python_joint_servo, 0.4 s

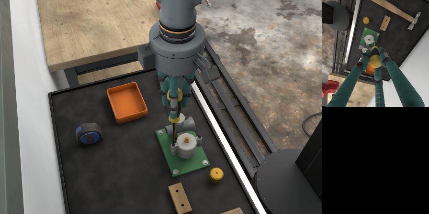R joints -16 19 48 55 -26 90 -3, 688 29 1210, 2 1 -100, 43 90 2, 31. Torso joints 984. Base. Camera 849 457 1775, -18 -60 -78, -95 32 -2
arm.servo_j([-0.284, 0.324, 0.842, 0.967, -0.448, 1.567, -0.060])
arm.gripper.move(0.031)
torso.move(0.984)
base.move(0.000, 0.000, 0.000)

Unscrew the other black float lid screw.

arm.servo_j([-0.444, 0.513, 0.897, 0.858, -0.501, 1.638, 0.835])
arm.gripper.move(0.001)
